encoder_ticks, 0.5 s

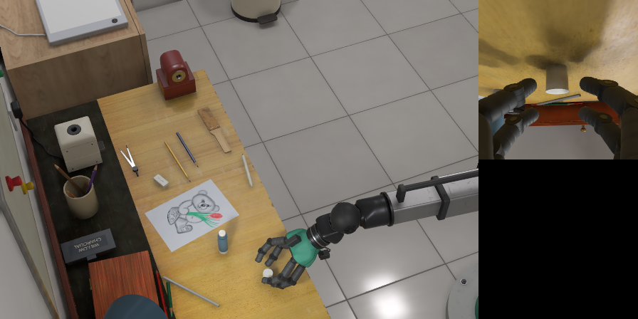R joints 53 102 102 0 -41 -90, 580 -692 40, 46 -60 -65, 80 61 0, 44, tips 18 -29 147, 18 30 147, -18 30 147, -18 -30 147. Torso joints 620. Camera 1468 -323 1644, -57 -28 -77, -41 91 -3
2646,102,102,2050,1587,1026,44,18,-29,147,18,30,147,-18,30,147,-18,-30,147,620

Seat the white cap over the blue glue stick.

2646,109,109,2049,1571,1025,26,18,-20,147,18,21,147,-18,21,147,-18,-21,147,621
